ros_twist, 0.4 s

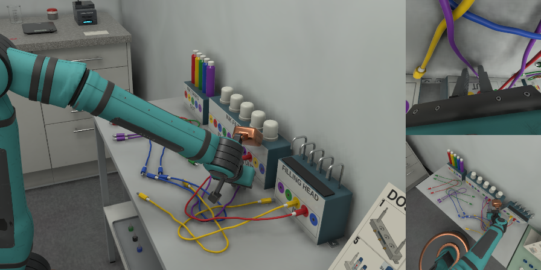R 678 25 18, 44 49 -75, -75 66 0, 20. Camera 240 -906 710, 29 84 -46, 95 -32 2

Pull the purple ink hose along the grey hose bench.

twist: {linear: {x: 0.000, y: 0.000, z: 0.000}, angular: {x: 0.00, y: 0.00, z: 0.00}}
gripper: {position: 0.000}
